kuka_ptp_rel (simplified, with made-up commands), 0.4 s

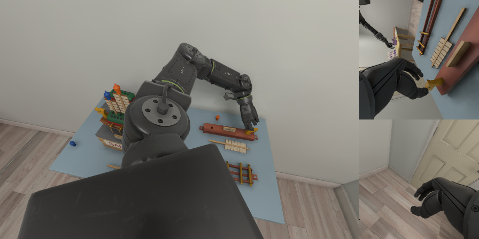R joints 15 104 -63 124 4 -22 118, 362 -418 125, 9 24 -97, 94 -35 0, 22, tips 13 22 104, 20 57 106, 5 57 105, -8 33 56, -18 33 50. L joints 71 65 -102 69 -31 59 24, 507 367 98, 52 -23 -82, 45 89 3, 28, tips 13 -19 105, 20 -59 106, 5 -60 105, -8 -34 56, -18 -33 50. Torso joints 798. Base. Head 73 52. Camera 74 72 661, 17 59 -79, 96 -29 0

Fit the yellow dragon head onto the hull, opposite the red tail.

R: PTP_REL {A1 0.12, A2 0.06, A3 -0.16, A4 0.06, A5 -0.20, A6 0.00, A7 0.17}
R: GRIP(21.9)
L: PTP_REL {A1 -3.08, A2 -4.11, A3 0.85, A4 -5.73, A5 1.66, A6 0.24, A7 -2.78}
